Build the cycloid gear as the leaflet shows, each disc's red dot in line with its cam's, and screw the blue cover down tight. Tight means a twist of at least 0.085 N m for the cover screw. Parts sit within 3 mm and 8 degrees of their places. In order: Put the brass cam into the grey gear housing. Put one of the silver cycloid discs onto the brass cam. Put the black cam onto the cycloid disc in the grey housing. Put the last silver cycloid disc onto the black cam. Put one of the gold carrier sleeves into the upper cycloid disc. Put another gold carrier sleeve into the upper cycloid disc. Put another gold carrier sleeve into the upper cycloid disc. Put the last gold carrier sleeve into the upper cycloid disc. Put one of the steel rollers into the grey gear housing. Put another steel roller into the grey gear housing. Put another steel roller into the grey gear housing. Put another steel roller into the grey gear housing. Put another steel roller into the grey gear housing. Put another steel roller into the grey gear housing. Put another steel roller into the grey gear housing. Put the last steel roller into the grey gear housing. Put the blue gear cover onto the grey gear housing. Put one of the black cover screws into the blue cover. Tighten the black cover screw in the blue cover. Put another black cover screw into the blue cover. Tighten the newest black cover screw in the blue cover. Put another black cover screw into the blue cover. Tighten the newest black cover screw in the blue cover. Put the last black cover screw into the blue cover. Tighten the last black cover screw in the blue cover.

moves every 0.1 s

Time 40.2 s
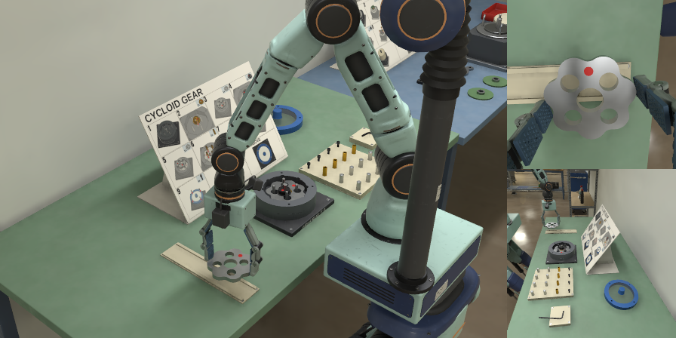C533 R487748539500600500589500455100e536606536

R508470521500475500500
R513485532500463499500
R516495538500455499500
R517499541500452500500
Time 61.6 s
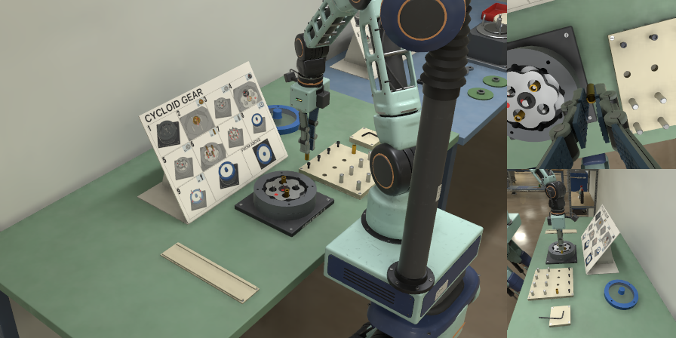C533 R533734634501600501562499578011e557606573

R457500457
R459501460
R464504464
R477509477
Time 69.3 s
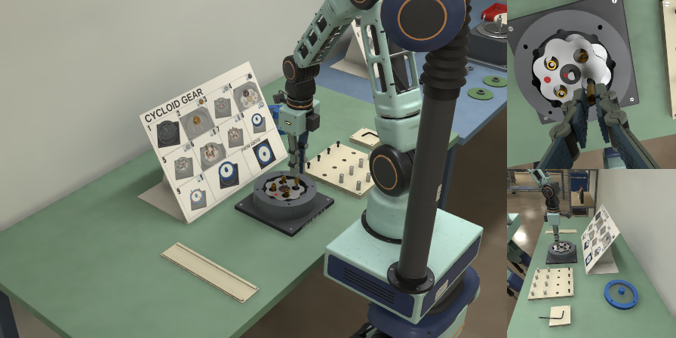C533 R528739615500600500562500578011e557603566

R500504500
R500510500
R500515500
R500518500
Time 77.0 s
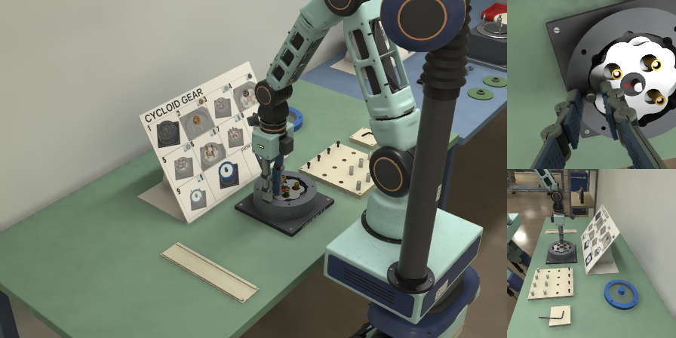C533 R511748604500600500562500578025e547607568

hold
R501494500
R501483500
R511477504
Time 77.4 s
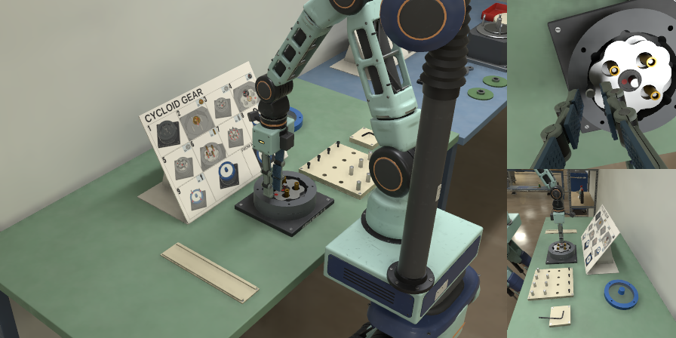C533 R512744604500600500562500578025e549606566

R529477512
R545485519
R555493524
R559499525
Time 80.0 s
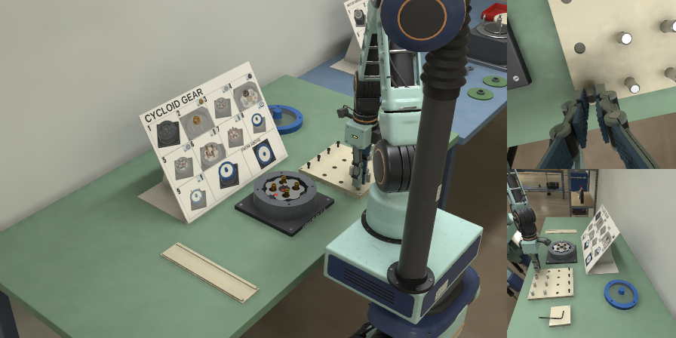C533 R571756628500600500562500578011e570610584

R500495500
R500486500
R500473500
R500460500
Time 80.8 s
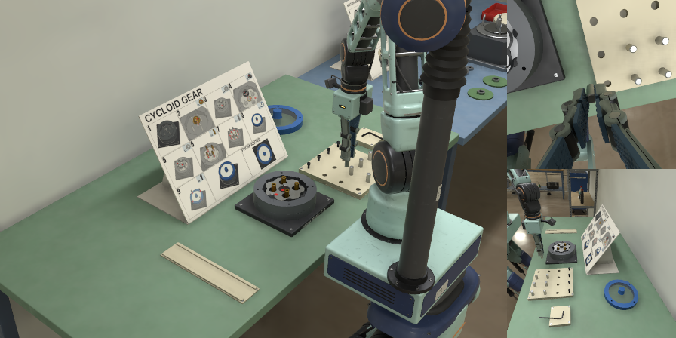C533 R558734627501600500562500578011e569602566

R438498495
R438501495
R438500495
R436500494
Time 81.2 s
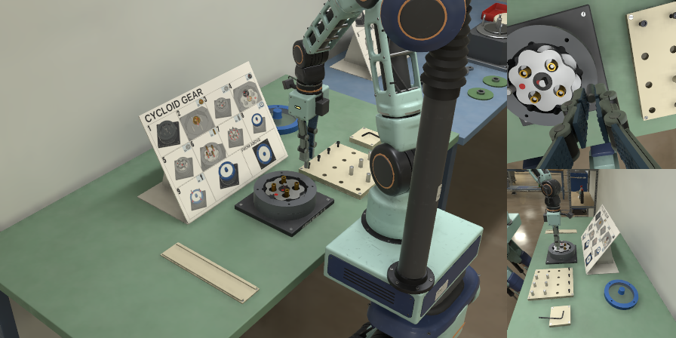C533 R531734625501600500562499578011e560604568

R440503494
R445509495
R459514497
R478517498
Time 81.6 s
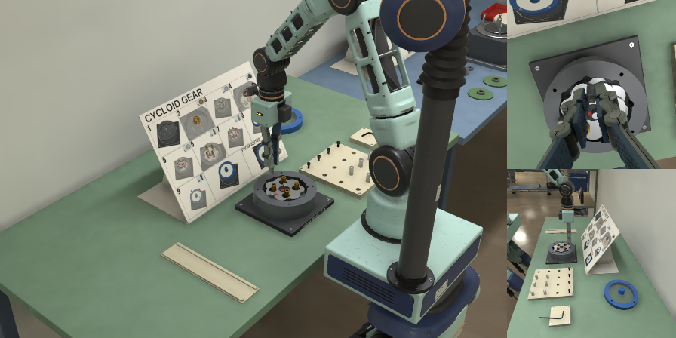C533 R510738623501600500562499578011e549608572

R494514500
R500507500
R500502500
hold
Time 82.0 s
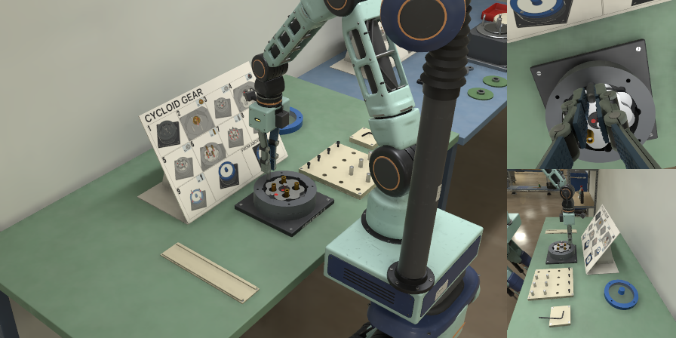C533 R510741623500600500562500578011e547610574

hold
hold
R501503500
R501507500
R500512500
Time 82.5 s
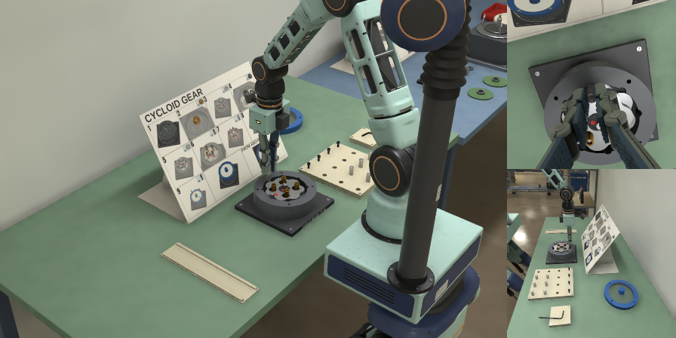C533 R510743623500600500562500578011e547610575

R500514500
R500512500
R500509500
R500505500
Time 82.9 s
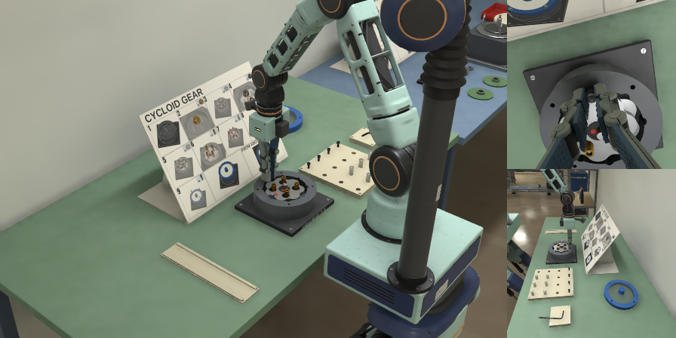C533 R510748623500600500562500578011e545612577

hold
hold
R500500500500500500514
hold
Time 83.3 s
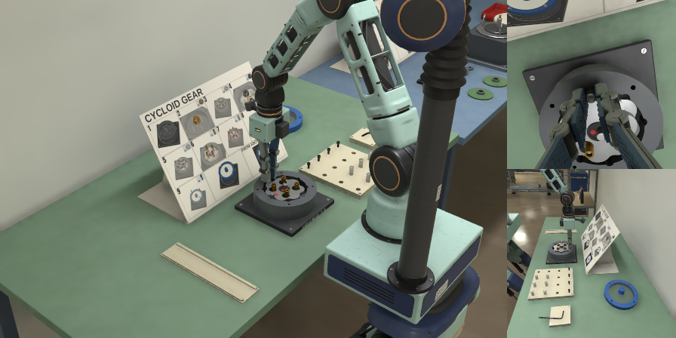C533 R510748623500600500562500578018e545613578

hold
hold
R500498500
R501489500
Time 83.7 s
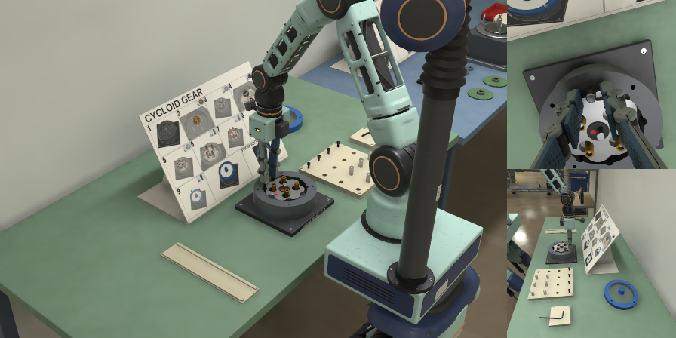C533 R510748623501600500562500578025e545612578

R504479502
R519477508
R537480515
R550490520
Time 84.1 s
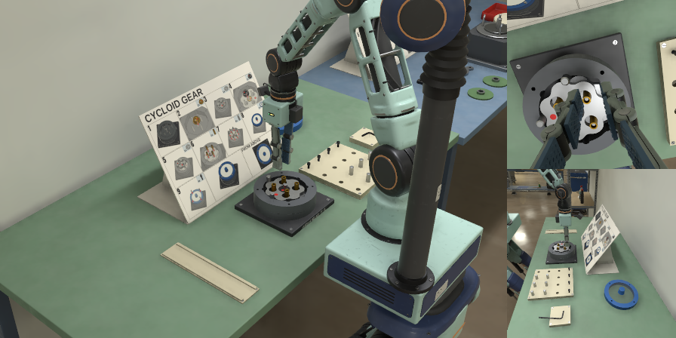C533 R521739627500600500562500578025e552608574

R556497523
R559500524
R561500525
R561500524
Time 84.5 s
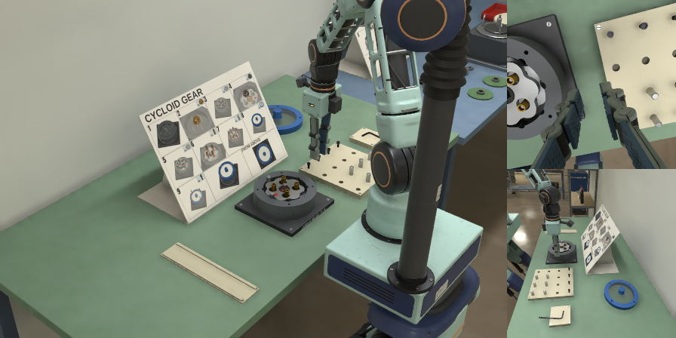C533 R547738638500600500562500578025e562607577

R559502524
R552510521
R542518517
R524528509
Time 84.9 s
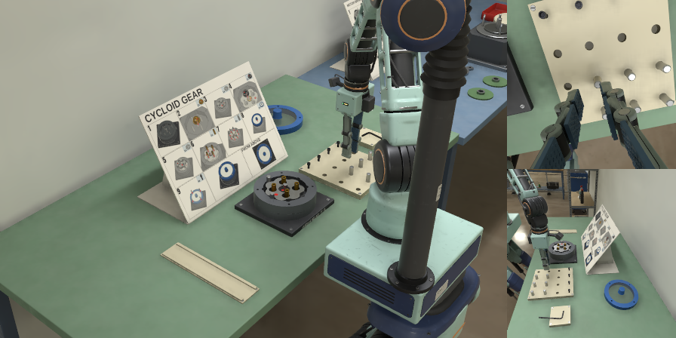C533 R567744646500600499562501578025e569610584

R509534504
R500531500
R499523499
R500512500
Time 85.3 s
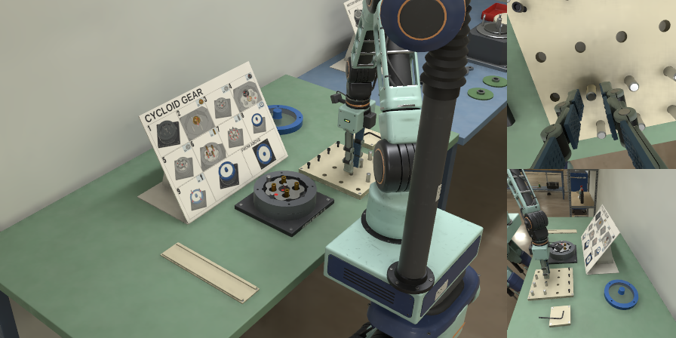C533 R568756646500600500562500578025e569616593

R500504500
hold
hold
R500500500500500500475
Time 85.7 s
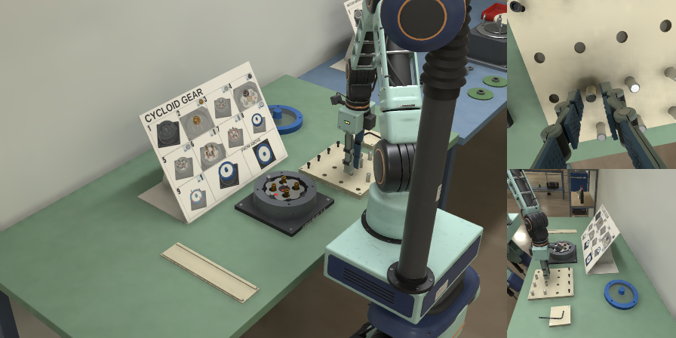C533 R568756646500600500562500578025e569617593

hold
hold
hold
hold
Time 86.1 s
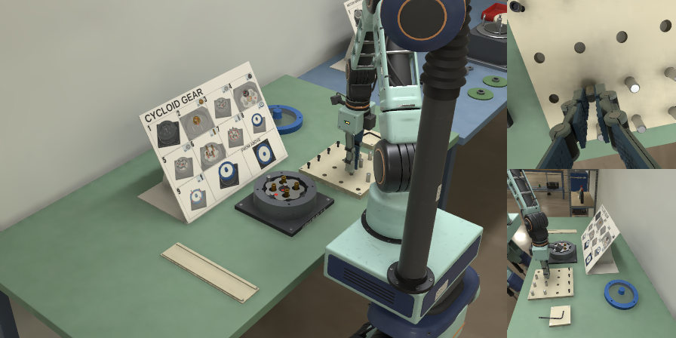C533 R568756646500600500562500578011e569617593

hold
R500498500
R500491500
R500482500
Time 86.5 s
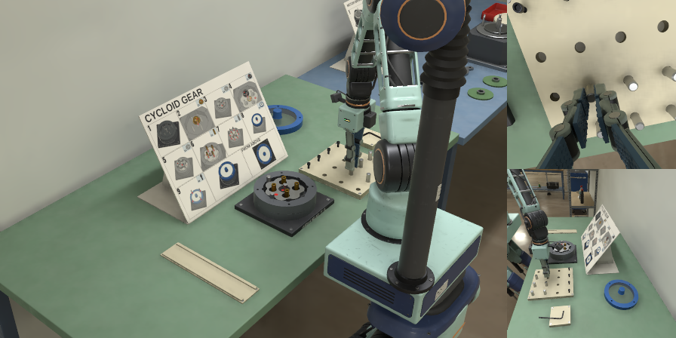C533 R568754646500600500562500578011e569616592

R500470500
R499459499
R492458492
R483465482
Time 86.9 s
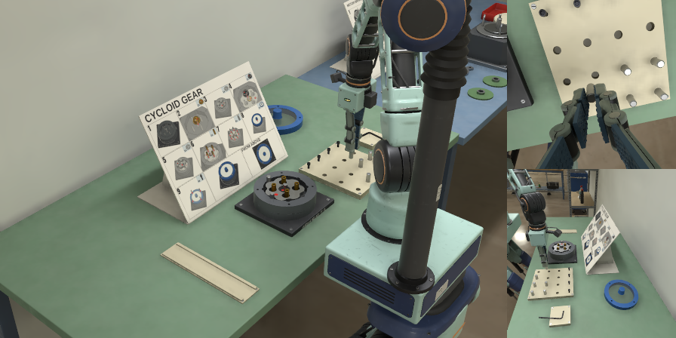C533 R566737644500600501562499578011e570609581

R472481470
R464493460
R461499456
R460500455
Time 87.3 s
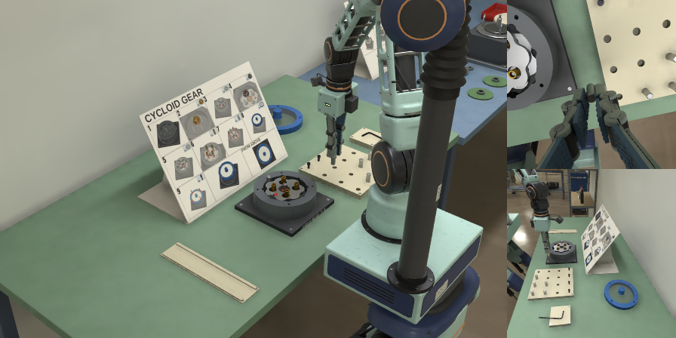C533 R550734627501600501562499578011e566603568

R460500456
R461501457
R465506461
R470513467
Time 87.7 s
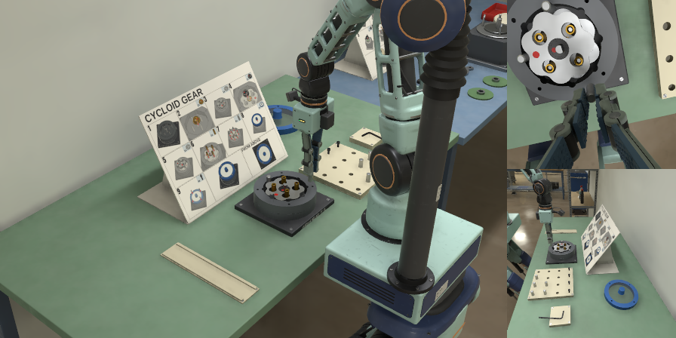C533 R534736609501600501562499578011e563600559

R481517480
R493516492
R499510498
hold
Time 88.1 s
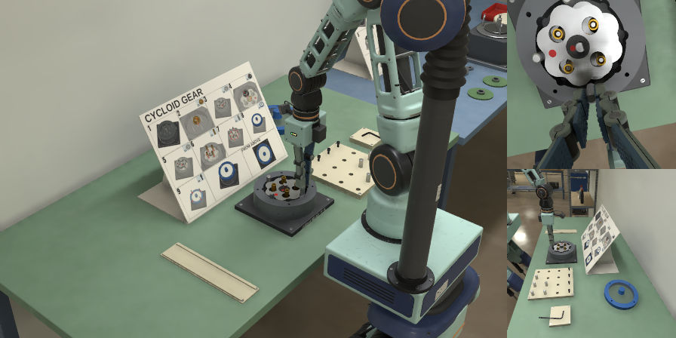C533 R531741605500600500562500578011e560602562

hold
hold
R500504500
R500508500
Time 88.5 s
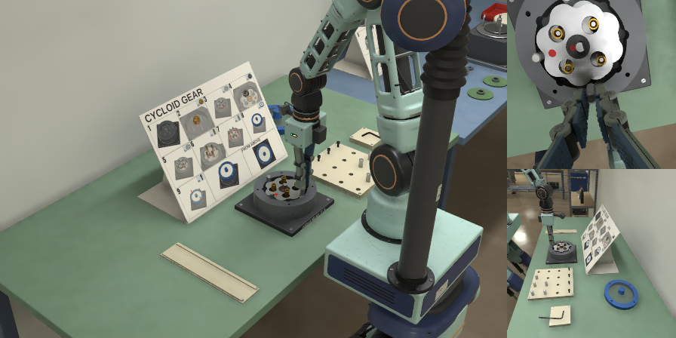C533 R531742605500600500562500578011e560602562

R500511500
R500513500
R500513500
R500510500
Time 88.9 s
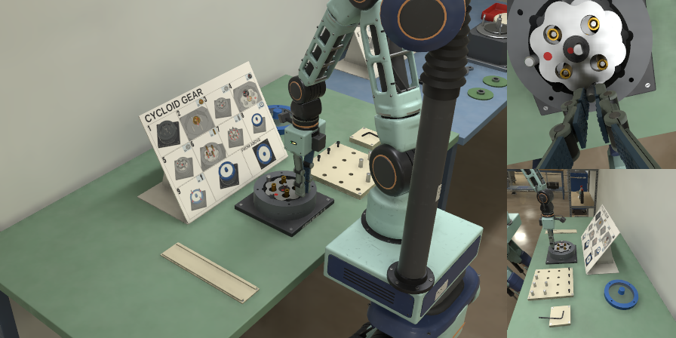C533 R531748605500600500562500578011e557604566

R500505500
hold
R500500500
hold
R500500500500500500514
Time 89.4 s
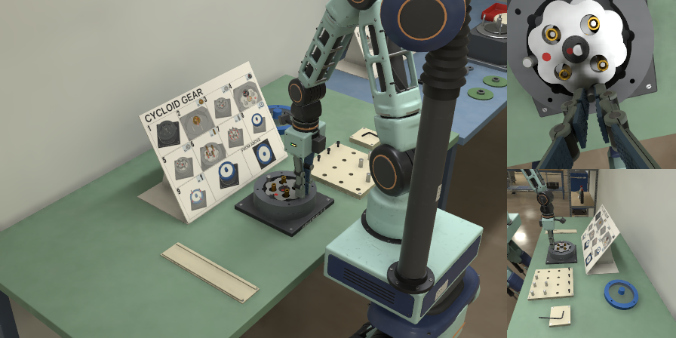C533 R531749605500600500562500578011e556604567

hold
hold
hold
R500499500
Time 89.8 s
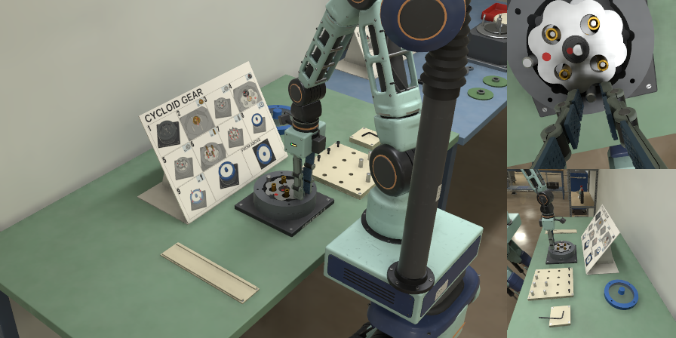C533 R531749605500600500562500578025e556604567

R500490500
R503480502
R515476510
R529479520
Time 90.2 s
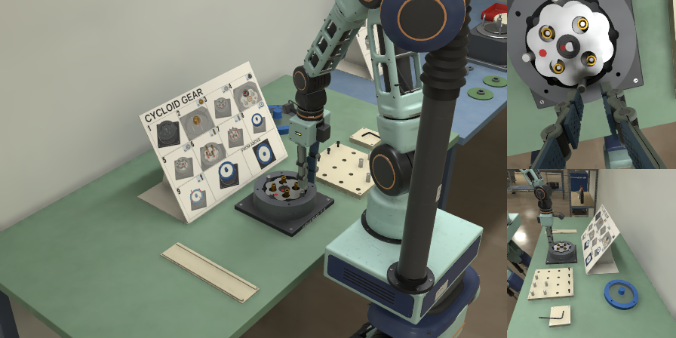C533 R535740608500600500562500578025e561602562

R541487528
R548496533
R552500535
R552501535
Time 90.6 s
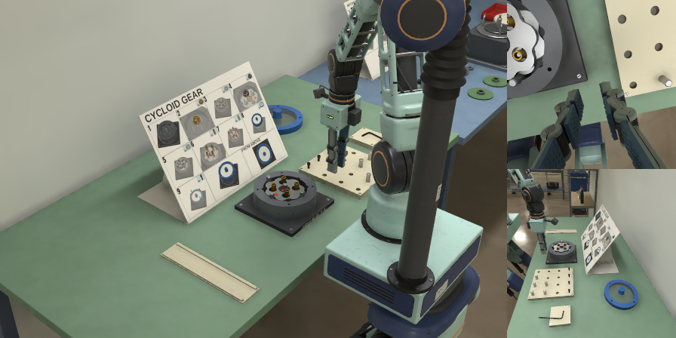C533 R556738622500600499562501578025e567602566

R551501534
R550502534
R543511529e515511526
R532522522
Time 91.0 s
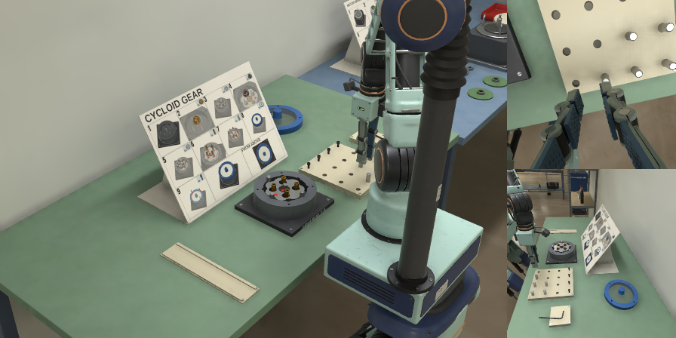C533 R576741635500600499562501578025e573606576

R517530512
R505533504
R500528500
R499521500
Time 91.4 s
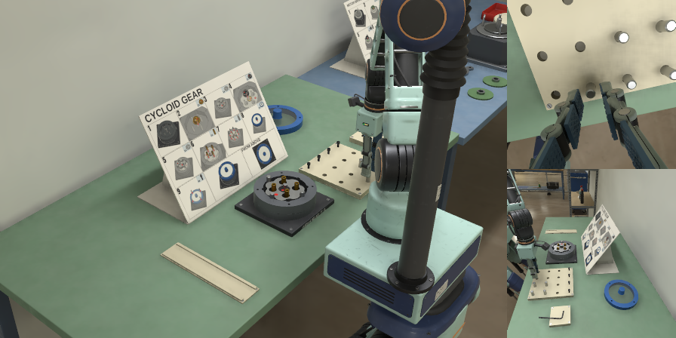C533 R579754637500600499562500578025e575612587

R499512500
hold
R500500499
hold
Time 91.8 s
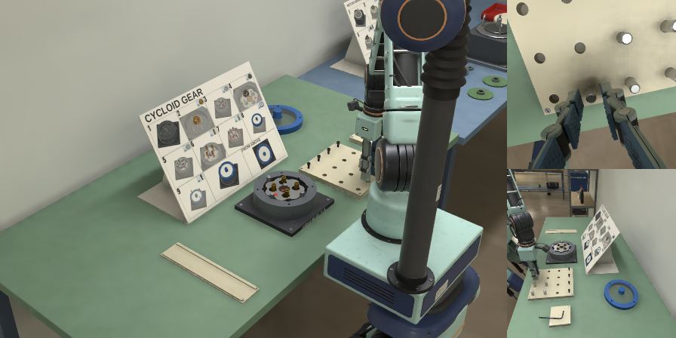C533 R579756637500600500562500578025e575613589

R500500500500500500475
hold
hold
hold
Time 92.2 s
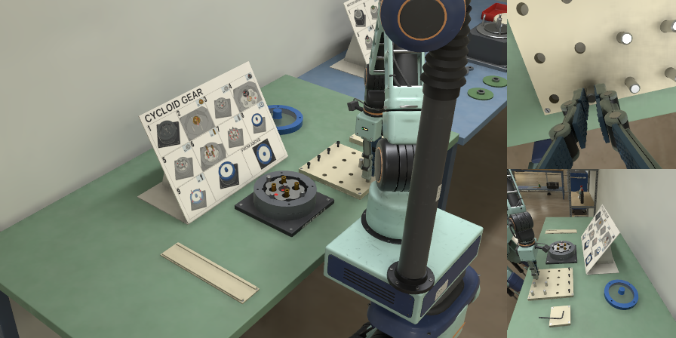C533 R579756637500600500562500578011e575613589

hold
hold
R500498500
R500490500
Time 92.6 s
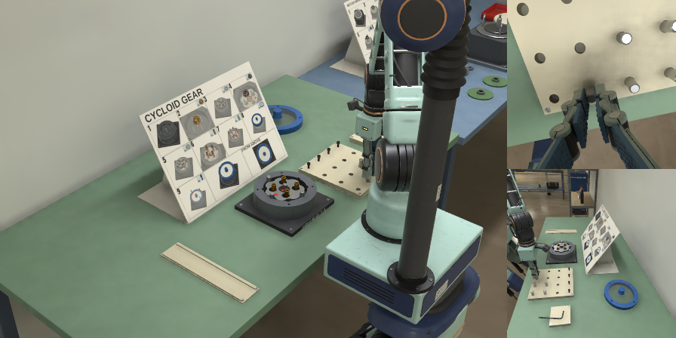C533 R579755637500600500562500578011e575613589

R500479500
R500465500
R497455499
R482458496
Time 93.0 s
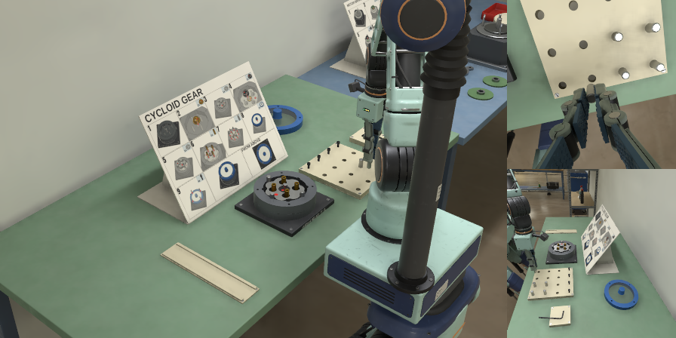C533 R577740637500600500562500578011e575607579

R464470491
R448485487
R440495485
R437500484
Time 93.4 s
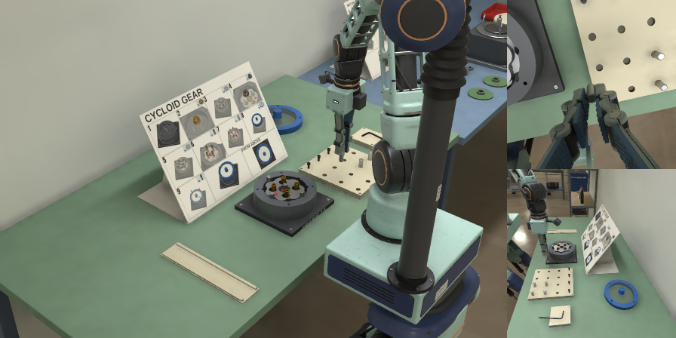C533 R555734631501600500562499578011e568603570

R437502483
R441505484
R447510486
R468516492
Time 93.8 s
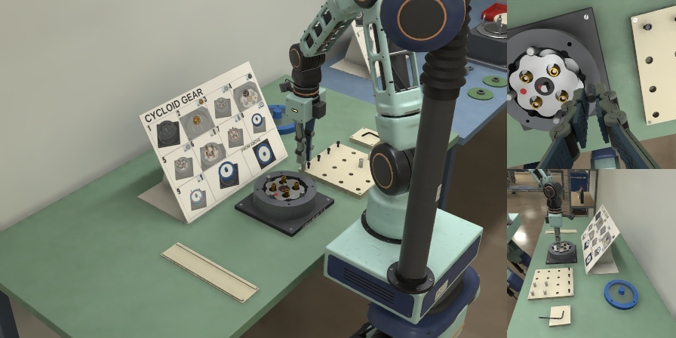C533 R531737625501600500562499578011e560605570

R486518497
R497512500
R500504500
hold
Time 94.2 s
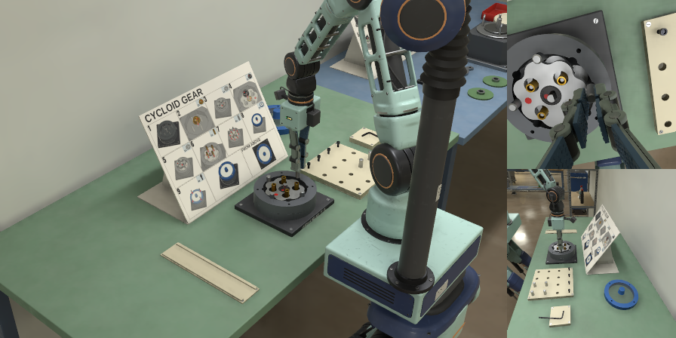C533 R529741625500600500562500578011e557607574

hold
R500504500
R500508500
R501511500
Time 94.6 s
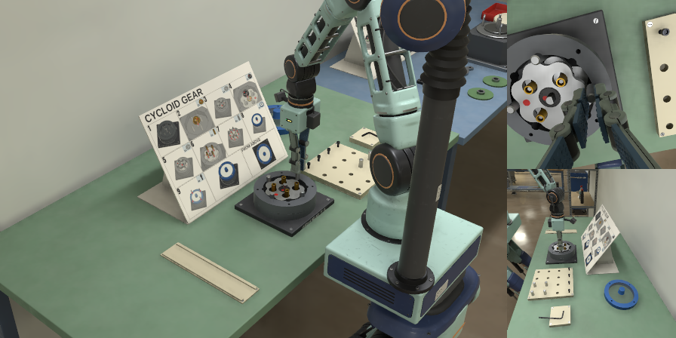C533 R529743625500600500562500578011e556607575

R501513500
R500513500
R500510500
R500506500
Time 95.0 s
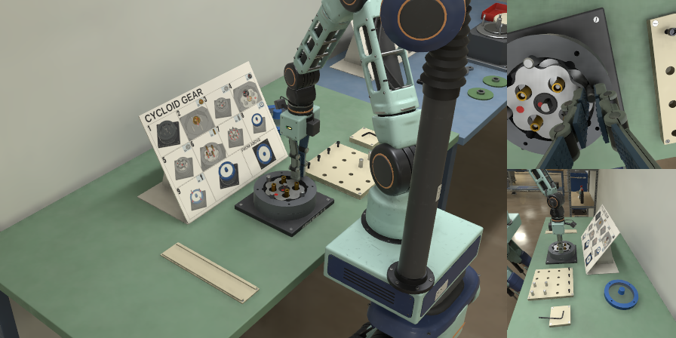C533 R529748625500600500562500578011e555609578

hold
hold
R500500500500500500514
hold
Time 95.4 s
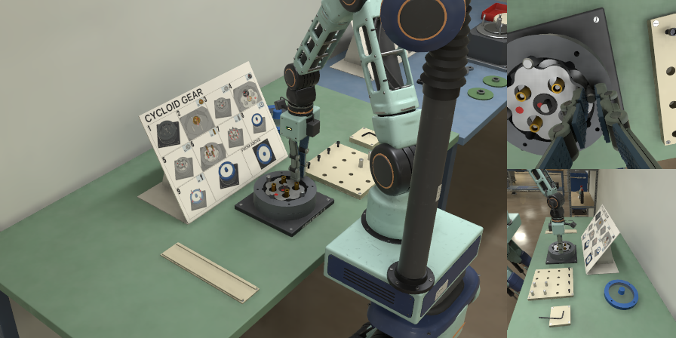C533 R529748625500600500562500578017e555609578

hold
hold
R500498500
R501490500
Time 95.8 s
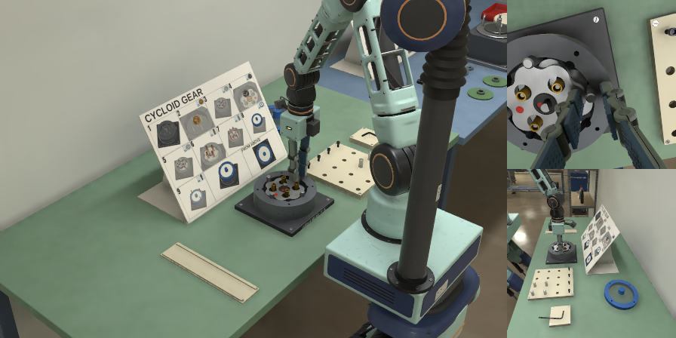C533 R529748625501600500562500578025e555609578

R503481502500501500500
R514477510500503500500
R528479519500505500500
R540488527500507500500
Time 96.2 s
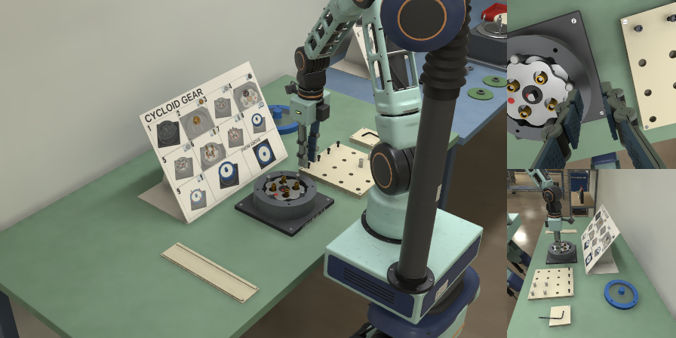C533 R537739630500600500566500575025e560606574

R548496532500508500500
R551501534500508500500
R551501534500509500500
R551500534500509499500
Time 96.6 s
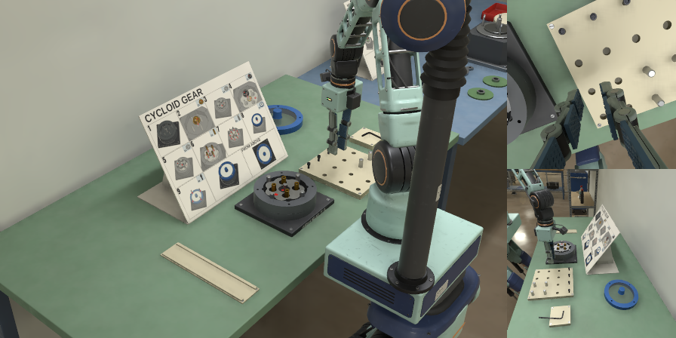C533 R559738645500600500576501565025e566609580

R549502533500508499500
R541511528501507500500
R531522521501506500500
R517530511
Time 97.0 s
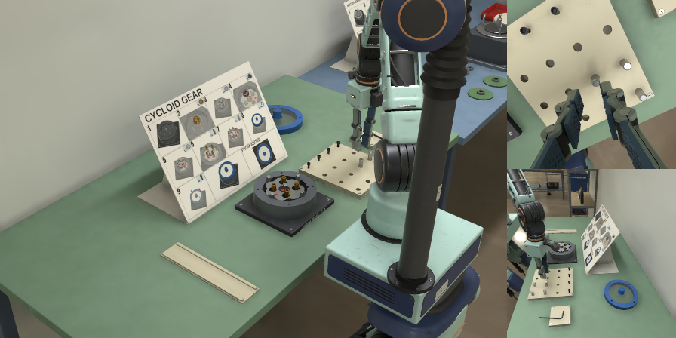C533 R576745656500600499582501558025e572615591

R506532504
R500528500
R499520499
R499511499
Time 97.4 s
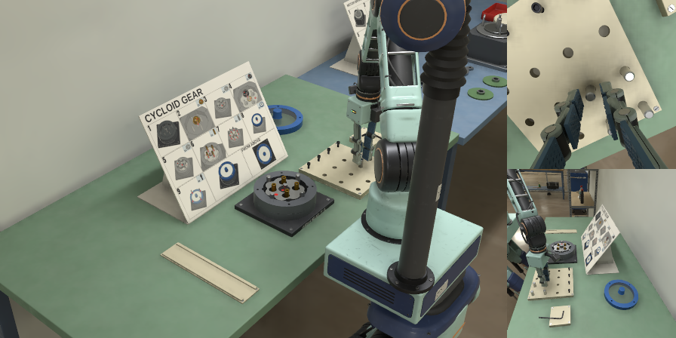C533 R576755656500600500582500558025e573620597

hold
R500500500
R500500500
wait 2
R500500500500500500475
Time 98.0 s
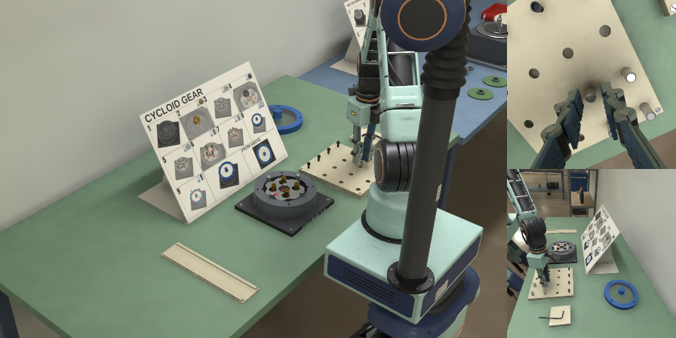C533 R576756656500600500582500558025e572621598

hold
hold
hold
hold
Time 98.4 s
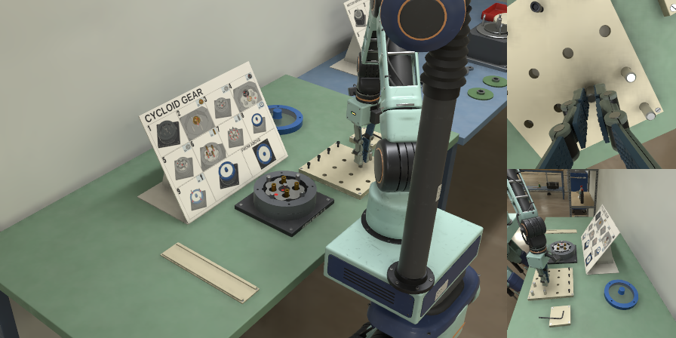C533 R576756656500600500582500558011e572621598

hold
R500495500
R500486500
R500472500
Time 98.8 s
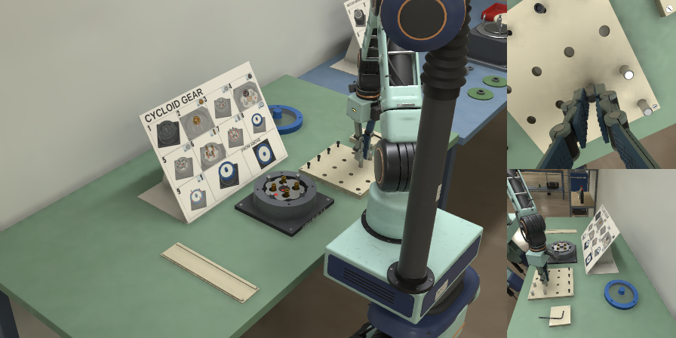C533 R576752656500600500581500558011e572619596

R500458500
R493456493
R481464481
R469478469
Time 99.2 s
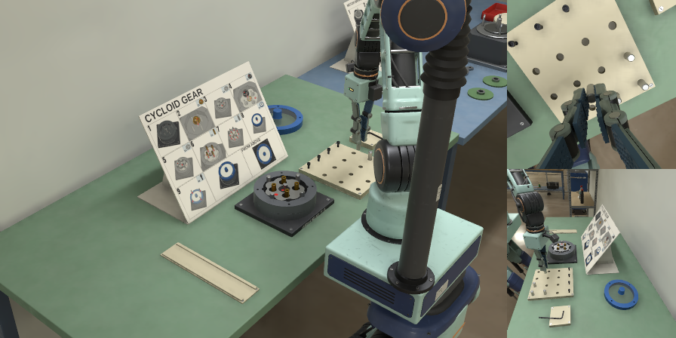C533 R571735650500600501582500558011e571611585

R460490460
R456498455
R456500454
R455500454
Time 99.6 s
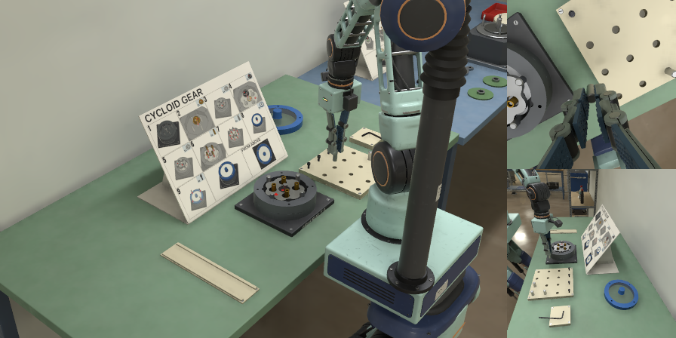C533 R552734631500600501582499558011e566604571

R455500454
R454500454
R455499454
R457502455
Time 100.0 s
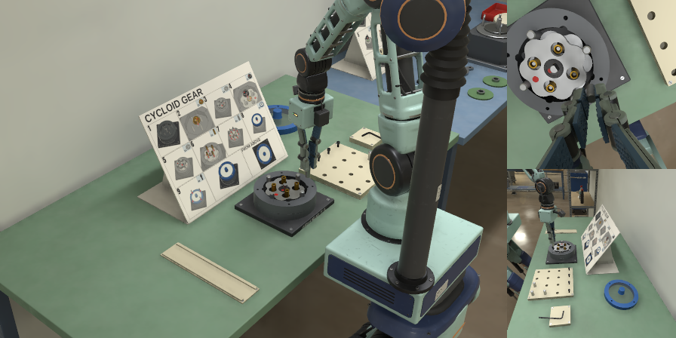C533 R532734611501600501582499558011e562601560

R460508458
R470514470
R484517485
R495515495
